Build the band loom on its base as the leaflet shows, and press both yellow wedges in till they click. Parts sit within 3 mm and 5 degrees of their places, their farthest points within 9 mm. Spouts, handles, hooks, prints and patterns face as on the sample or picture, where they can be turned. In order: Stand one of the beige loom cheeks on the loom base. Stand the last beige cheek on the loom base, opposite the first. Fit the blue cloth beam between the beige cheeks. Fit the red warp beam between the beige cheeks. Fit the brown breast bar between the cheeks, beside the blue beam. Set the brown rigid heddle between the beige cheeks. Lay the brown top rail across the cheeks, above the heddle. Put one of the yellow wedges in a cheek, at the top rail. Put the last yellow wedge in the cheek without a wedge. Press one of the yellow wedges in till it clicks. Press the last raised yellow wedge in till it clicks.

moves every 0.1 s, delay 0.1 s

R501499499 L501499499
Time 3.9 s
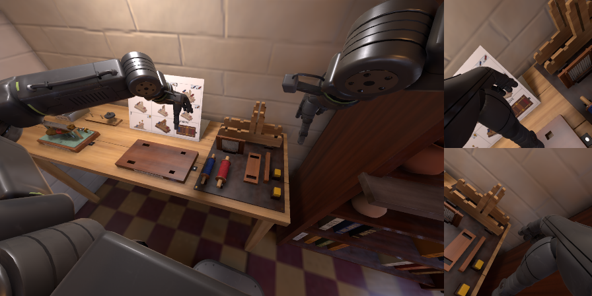C547 R545552318500600500532500595080t513490603i518589604m503590605r489590602l476588586e594494246 L464573355500600500468500405081t513510603i518411604m503410605r489410602l476412586e390534296 E519547

B500503502
B499512508
R499500499 B498523515
B497535523
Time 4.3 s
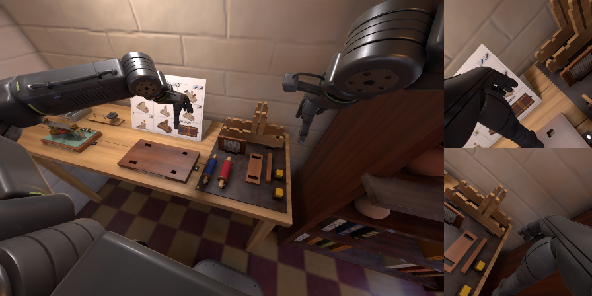C547 R544552319499600500532500595080t513490603i518589604m503590605r489590602l476588586e592494247 L464572355500600500468500405081t513510603i518411604m503410605r489410602l476412586e388534297 E519547

L493501500 B496545529
B495553535
B494558538
R500499498 B494561540
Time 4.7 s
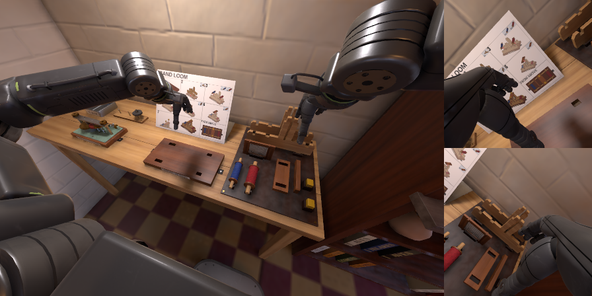C547 R545552318500600500532500595080t513490603i518589604m503590605r489590602l476588586e594494246 L464573355500600500468500405081t513510603i518411604m503410605r489410602l476412586e390534296 E519547

B493561540
B494558539
B494554536
B496547531
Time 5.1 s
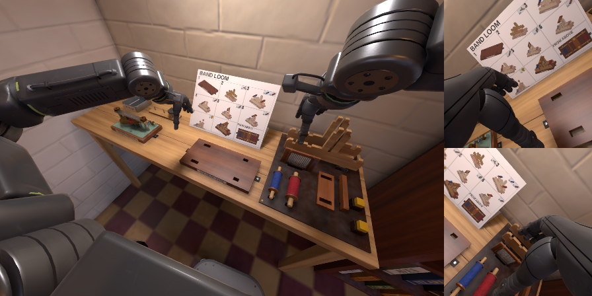C547 R545552318500600500532500595080t513490603i518589604m503590605r489590602l476588586e598494244 L464573355501600500468500405081t513510603i518411604m503410605r489410602l476412586e394534296 E519547

B496538525
B498527518
B499516510
hold
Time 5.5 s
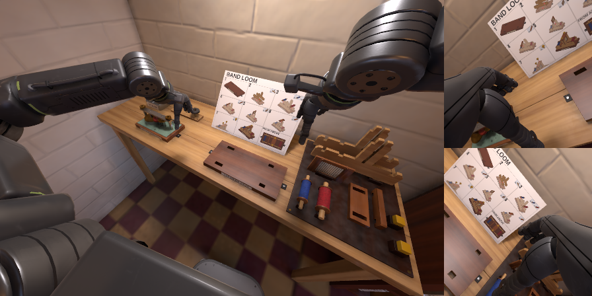C547 R546552318500600500532500595080t513490603i518589604m503590605r489590602l476588586e596494246 L465573355501600500468500405081t513510603i518411604m503410605r489410602l476412586e392534296 E519547

hold
hold
hold
hold
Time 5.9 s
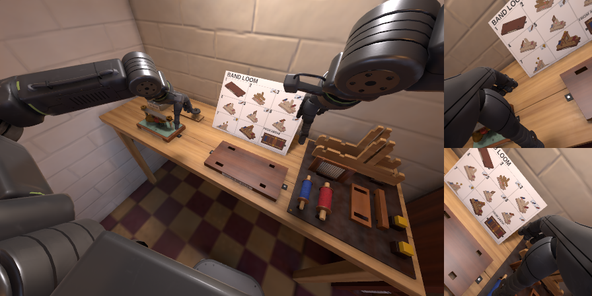C547 R545552318500600500532500595080t513490603i518589604m503590605r489590602l476588586e593494247 L464572355500600500468500405081t513510603i518411604m503410605r489410602l476412586e389534296 E519547

hold
hold
hold
hold
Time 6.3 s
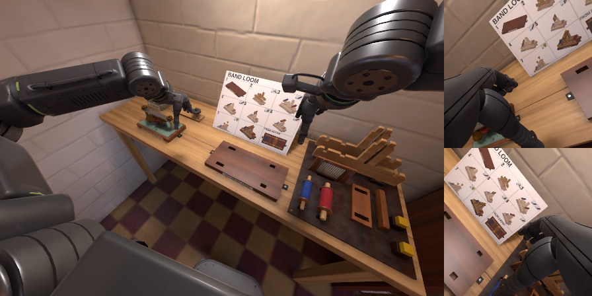C547 R545552318500600500532500595080t513490603i518589604m503590605r489590602l476588586e594494247 L464573355500600500468500405081t513510603i518411604m503410605r489410602l476412586e390534296 E519547

hold
hold
E499500
E484499
E455498
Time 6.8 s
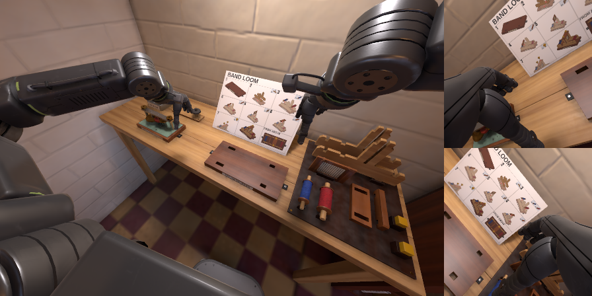C547 R544552319500600500532500595080t513490603i518589604m503590605r489590602l476588586e594494247 L464573355500600500468500405081t513510603i518411604m503410605r489410602l476412586e390534296 E519547

E422497
E398497
E392497
E408497
